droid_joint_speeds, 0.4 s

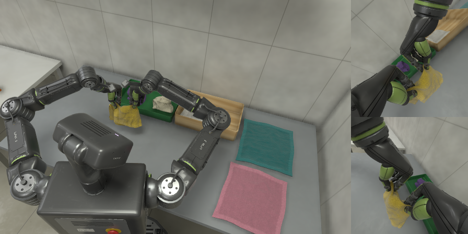R joints 99 36 -76 101 89 -73 49, 480 -43 195, -19 23 -95, 90 42 -8, 2, tips 13 38 124, 22 52 126, 5 57 126, -12 47 122, -27 49 109. L joints 100 31 -76 100 84 -81 42, 481 33 196, -11 -2 -99, -86 50 9, 3, tips 20 -33 125, 22 -52 126, 5 -50 124, -13 -47 121, -27 -49 109. Torso joints 293. Base. Camera -290 -225 972, 67 -2 -74, 1 -100 3

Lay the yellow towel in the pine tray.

[-0.02, 0.08, 0.02, 0.04, 0.02, 0.01, -0.03, 1.00, 0.000, 0.000, 0.000, 0.000, 0.000, 0.000, 0.000, 0.000, 0.000, 0.000, 0.000, 0.000, 0.000, 0.000, 0.000, 0.02, -0.07, -0.01, -0.02, -0.02, -0.02, 0.05, 1.00, 0.000, 0.000, 0.000, 0.000, 0.000, 0.000, 0.000, 0.000, 0.000, 0.000, 0.000, 0.000, 0.000, 0.000, 0.000, 0.000, -0.001, -0.100, -0.182]
